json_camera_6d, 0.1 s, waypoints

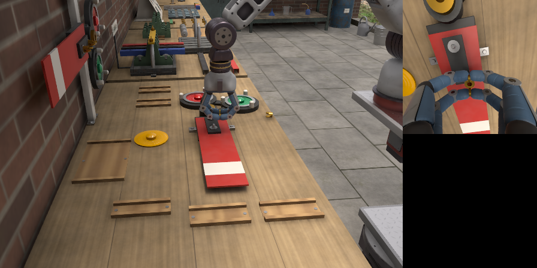R 57 -49 1076, 2 89 46, 100 1 -7, 0, tips 18 -8 130, 18 7 130, -18 8 130, -18 -8 130. Base. Camera 522, -1 -88 -47
{"arm": {"position": [0.057, -0.049, 1.076], "rotation": [0.065, -0.461, 0.885, 0.998, 0.012, -0.067], "gripper": 0.000, "thumb": [0.018, -0.008, 0.130], "index": [0.018, 0.007, 0.130], "middle": [-0.018, 0.008, 0.130], "ring": [-0.018, -0.008, 0.130]}, "base": [0.000, 0.000, 0.000]}

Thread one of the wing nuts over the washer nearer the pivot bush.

{"arm": {"position": [0.030, -0.063, 1.114], "rotation": [0.124, -0.465, 0.877, 0.992, 0.040, -0.119], "gripper": 0.000, "thumb": [0.018, -0.004, 0.126], "index": [0.018, -0.003, 0.124], "middle": [-0.018, -0.003, 0.124], "ring": [-0.018, 0.003, 0.124]}, "base": [0.000, 0.000, 0.001]}
